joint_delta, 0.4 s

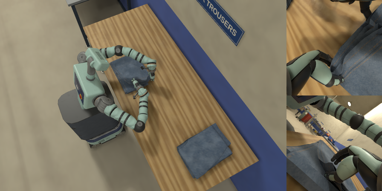R joints 65 77 -55 125 -50 35 105, 430 -78 49, 0 55 -84, 0 84 55, 32, tips 13 18 104, 18 62 105, 3 63 105. L joints 126 12 -105 45 -78 88 116, 589 -76 47, 0 52 -86, -1 86 52, 32, tips 13 -18 104, 17 -63 105, 3 -62 105. Torso joints 112. Base. Camera 126 -981 1710, 18 41 -90, 90 -44 -3

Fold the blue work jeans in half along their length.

R559522459509453513562506t500496500i500503500m500501500 L492524525531511457523505t500503500i500499500m500499500 B500500500
